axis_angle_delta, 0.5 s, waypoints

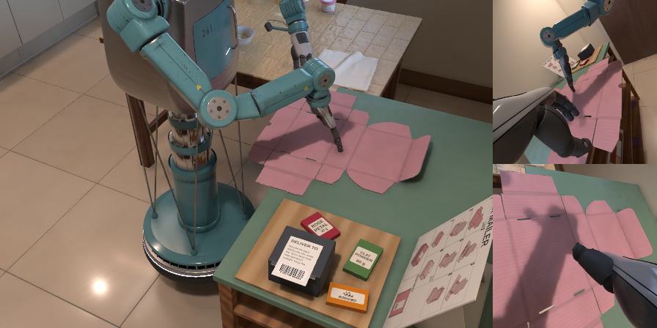R 438 -43 850, -45 -29 -84, 72 45 -54, 42, tips 57 92 68, 26 143 96, 4 154 101. L 319 204 886, 11 -16 -98, -71 68 -19, 46, tips 15 -16 124, 21 -77 125, 4 -78 125. Base. Camera 832 -1138 1780, -36 66 -66, 89 46 -2

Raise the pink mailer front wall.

right position: -0.3 -0.3 -0.5; rotation: -0.50 0.87 -0.04 2.5; gripper: 3.8; thumb: 0.0 0.0 0.0; middle: 0.2 -0.8 0.8
left position: 0.1 0.1 0.0; gripper: 4.5; thumb: 1.3 -1.8 -0.1; index: 0.0 -1.3 0.0; middle: 0.0 -1.6 0.2
base: 0.0 0.0 0.0
